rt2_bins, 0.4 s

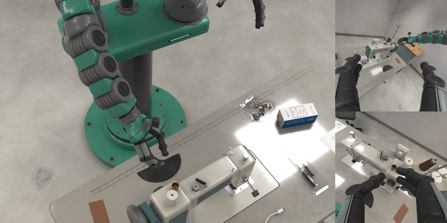R 741 -217 325, 64 34 -69, 64 -73 23, 23, tips 0 -22 145, 12 19 146, -12 19 146. L 432 200 448, 69 -66 -29, -54 -74 41, 126, tips 0 75 145, 12 -74 147, -12 -74 147. Camera 1401 -553 1690, -49 26 -83, 42 91 3

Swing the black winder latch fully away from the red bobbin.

0 148 138 98 126 129 128 199 128 128 128 128 128 128 128 128 128 128 128 128 128 128 128 0 128 128 128 128 128 128 128 128 128
